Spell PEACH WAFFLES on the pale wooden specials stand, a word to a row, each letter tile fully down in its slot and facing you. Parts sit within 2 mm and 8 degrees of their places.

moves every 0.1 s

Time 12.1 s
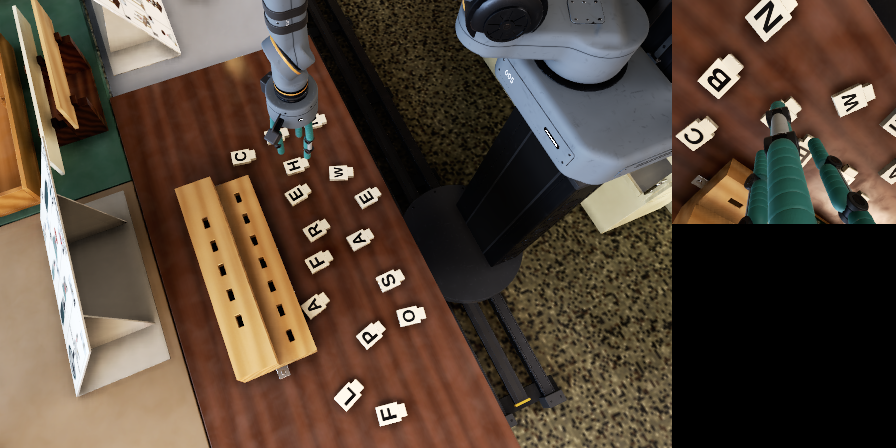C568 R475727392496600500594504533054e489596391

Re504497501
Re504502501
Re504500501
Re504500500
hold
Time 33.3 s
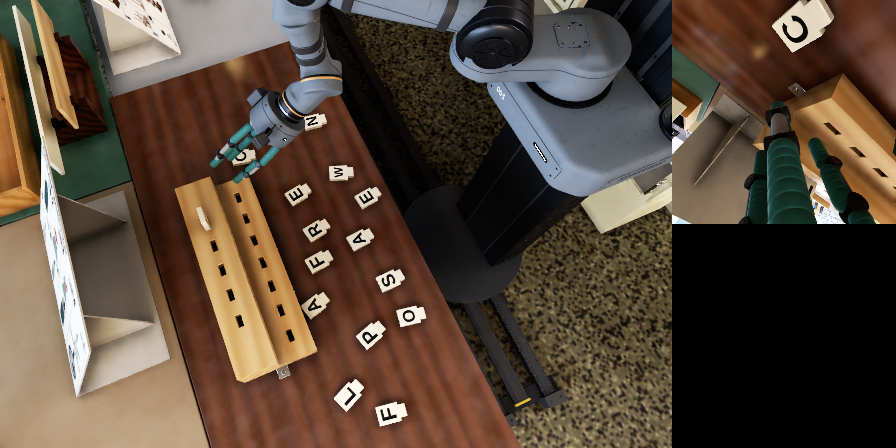C568 R440727380432569477567572519054e488618397

R497509520509503483500
R498509519509504484500
R499509518510504484500
R499510517510504484500
R498510515510504485500
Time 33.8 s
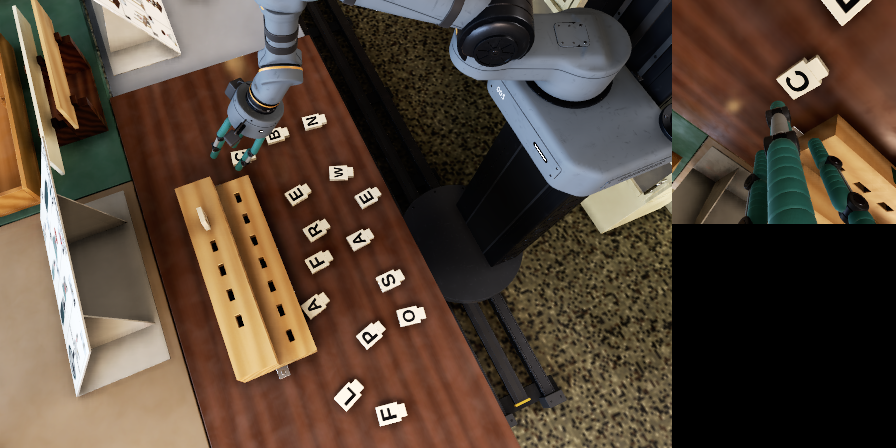C568 R438732390454589494586546524054e489610392

R499511513508504484500
R500511511506504484500
R499510513505504485500
R500510510502503485500
R501510505500501485500
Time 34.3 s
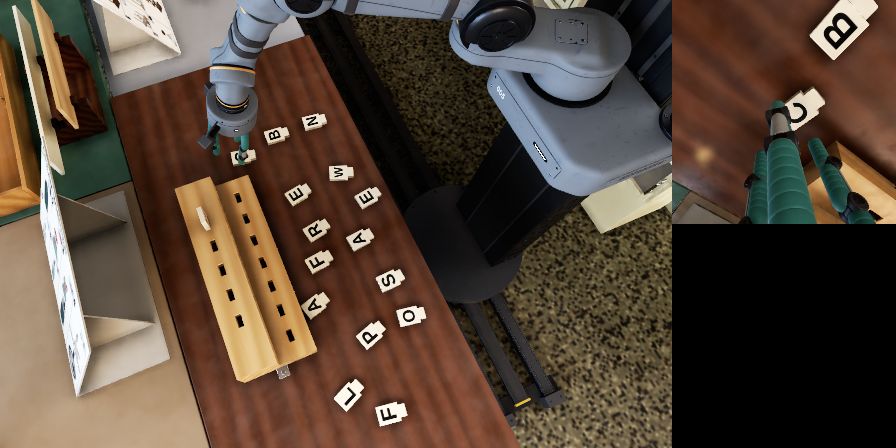C568 R438738395482598503596517521054e487617392

R501512503498500486500
R500511502498500488500
R501508502498500491500
R501504500499500495500
hold
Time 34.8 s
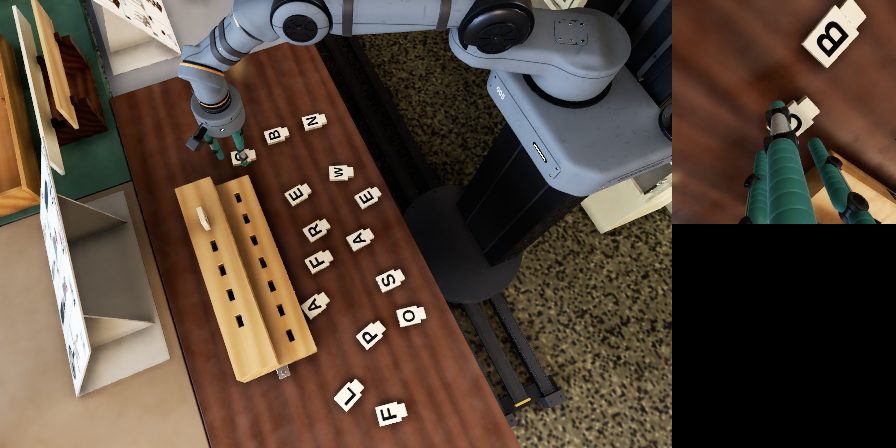C568 R438742396500600500598500522054e486632393

R500500500500500500500
hold
hold
R500505500
R501512500
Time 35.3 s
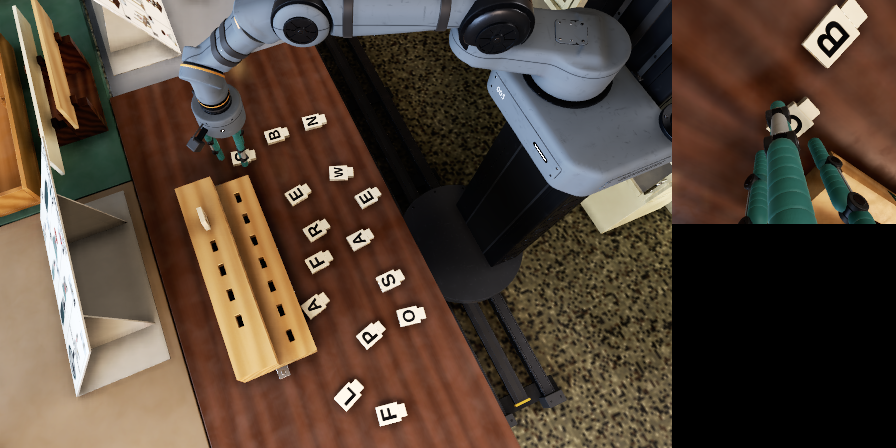C568 R438743396500600500598500522054e486633393

R501513500
R500510500500500500482
R499506500
R500504500
hold
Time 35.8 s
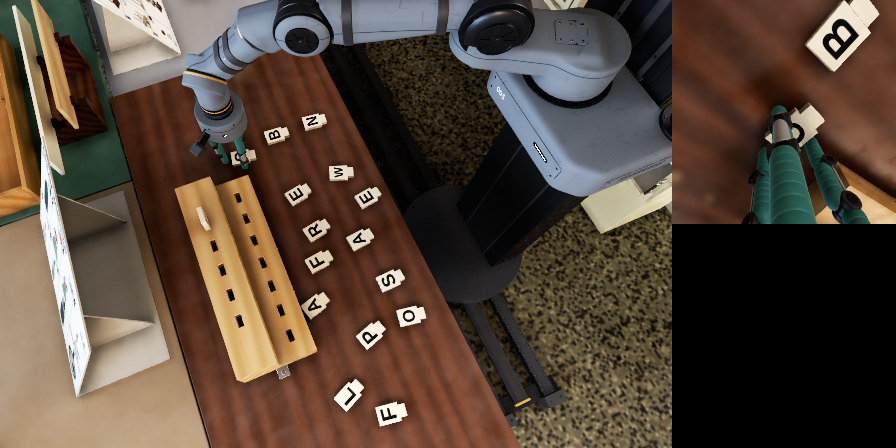C568 R439747396500600500598500522043e486638393

R500501500
hold
hold
R500501500500500500504
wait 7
R500494500
R500487499
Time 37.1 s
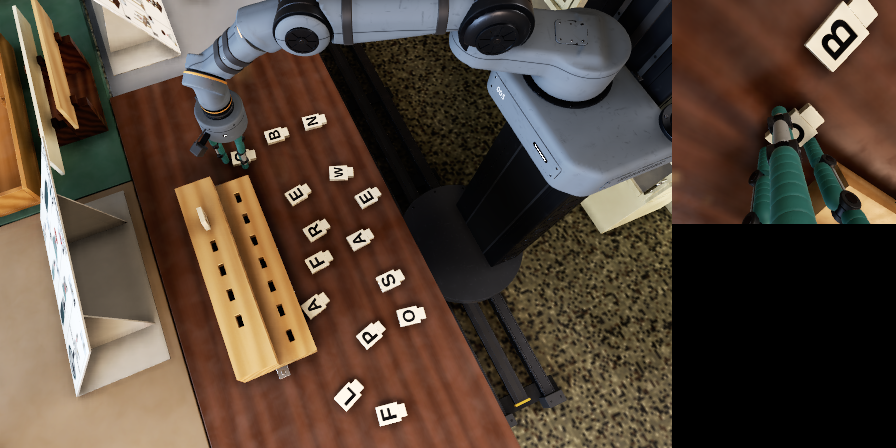C568 R439747396500600500598500522042e486637393

R499481497499500506500
R500479493499499511500e505453503
R502477487499499514500e510454501
R504478482498499516500e512459496
R505479477497499517500
